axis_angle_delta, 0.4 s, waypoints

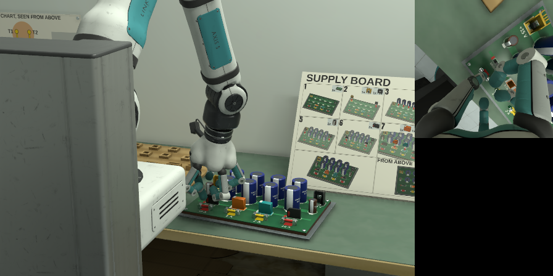R 496 -12 51, 13 25 -96, -7 -96 -26, 21, tips 0 -2 147, 25 -8 108, 16 22 108, -16 22 108, -26 -8 108. Base. Camera -782 -509 607, 89 34 -30, 35 -94 -1

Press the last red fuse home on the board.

position: -0.3 -0.5 5.3; rotation: -0.26 -0.13 0.96 6.2; gripper: 2.0; thumb: 0.0 0.1 -0.1; index: -0.1 0.0 0.1; middle: 0.1 0.0 0.0; ring: 0.0 0.0 0.0; little: 0.0 0.0 0.1
base: 0.0 0.0 0.0
